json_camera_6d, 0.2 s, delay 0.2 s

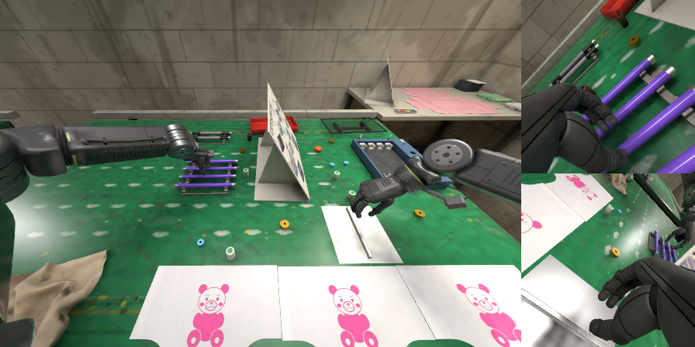R 280 105 464, 0 74 67, -100 -3 3, 22, tips 13 22 105, 20 57 105, 5 57 105, -9 34 56, -18 33 50. L -204 -17 639, 0 75 67, 1 67 -75, 28, tips 12 -19 104, 20 -60 105, 5 -60 105, -8 -34 56, -18 -33 50. Base. Head 0 42. Camera 472, 0 -74 -67
{"right": {"position": [0.280, 0.105, 0.464], "rotation": [-0.043, 0.671, -0.740, -0.999, -0.032, 0.028], "gripper": 0.022, "thumb": [0.013, 0.022, 0.105], "index": [0.020, 0.057, 0.105], "middle": [0.005, 0.057, 0.105], "ring": [-0.009, 0.034, 0.056], "little": [-0.018, 0.033, 0.050]}, "left": {"position": [-0.204, -0.017, 0.639], "rotation": [1.000, -0.004, 0.007, 0.008, 0.666, -0.746], "gripper": 0.028, "thumb": [0.012, -0.019, 0.104], "index": [0.020, -0.060, 0.105], "middle": [0.005, -0.060, 0.105], "ring": [-0.008, -0.034, 0.056], "little": [-0.018, -0.033, 0.050]}, "base": [0.000, 0.000, 0.000], "head": [0.001, 0.732]}

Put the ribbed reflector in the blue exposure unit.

{"right": {"position": [0.286, 0.137, 0.485], "rotation": [0.005, 0.670, -0.742, -1.000, 0.006, -0.001], "gripper": 0.022, "thumb": [0.013, 0.022, 0.105], "index": [0.020, 0.057, 0.105], "middle": [0.005, 0.057, 0.105], "ring": [-0.009, 0.034, 0.056], "little": [-0.018, 0.033, 0.050]}, "left": {"position": [-0.205, -0.017, 0.640], "rotation": [1.000, -0.006, 0.007, 0.009, 0.668, -0.744], "gripper": 0.028, "thumb": [0.012, -0.019, 0.104], "index": [0.020, -0.060, 0.106], "middle": [0.005, -0.060, 0.105], "ring": [-0.008, -0.034, 0.055], "little": [-0.017, -0.032, 0.050]}, "base": [0.000, 0.000, 0.000], "head": [-0.002, 0.732]}
